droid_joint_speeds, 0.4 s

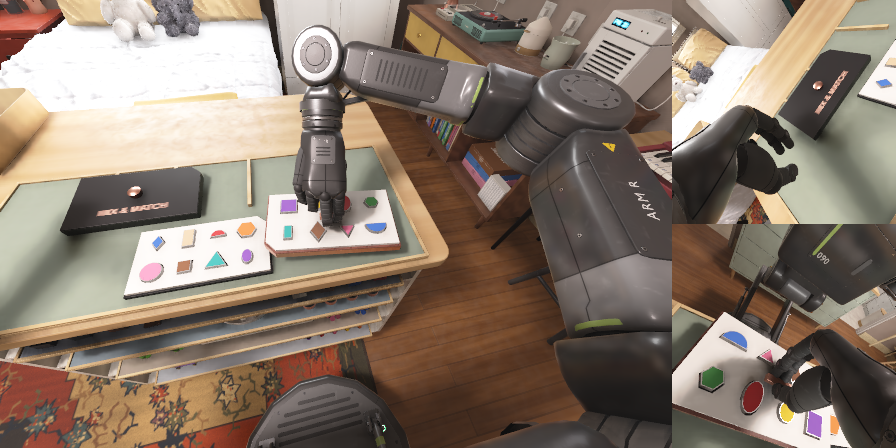R joints 107 24 -91 84 132 -103 -103, 428 -81 74, 0 -1 -100, -98 20 0, 5, tips 15 37 124, 24 56 126, 7 57 125, -10 41 58, -21 40 52. L joints 109 86 -77 100 101 -75 -10, 466 439 143, 1 0 -100, -91 42 -1, 19, tips 15 -30 124, 23 -64 126, 6 -64 125, -10 -40 66, -22 -40 59. Torso joints 182. Base. Camera 154 -16 415, 58 -16 -80, -22 -98 4

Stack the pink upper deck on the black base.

[0.06, 0.13, -0.06, 0.21, 0.08, 0.73, 0.90, 1.00, 0.004, 0.001, 0.001, 0.000, 0.000, 0.000, 0.000, 0.000, 0.000, -0.001, 0.006, -0.005, -0.001, 0.002, 0.000, -0.01, 0.00, -0.01, 0.00, 0.00, 0.01, 0.00, 0.80, 0.000, 0.000, 0.000, 0.000, 0.000, 0.000, 0.000, 0.000, 0.000, 0.000, 0.000, 0.000, 0.000, 0.000, 0.000, 0.002, 0.000, 0.000, 0.000]
